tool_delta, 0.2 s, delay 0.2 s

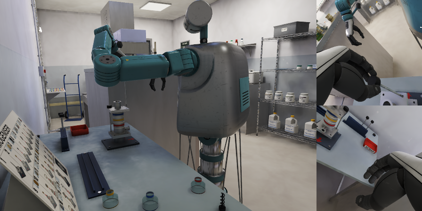R -3 135 1395, 0 100 0, -98 0 -18, 38, tips 14 20 124, 24 73 125, 7 73 125. L -172 35 1063, 1 100 2, -47 3 -88, 17, tips 15 -30 124, 24 -63 125, 6 -61 125. Base. Camera 393, -1 18 98, 100 3 0

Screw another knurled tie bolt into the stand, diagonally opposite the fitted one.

R500500500t500500500m500500500 L500501515500500500486t501482494i498510497m500509496
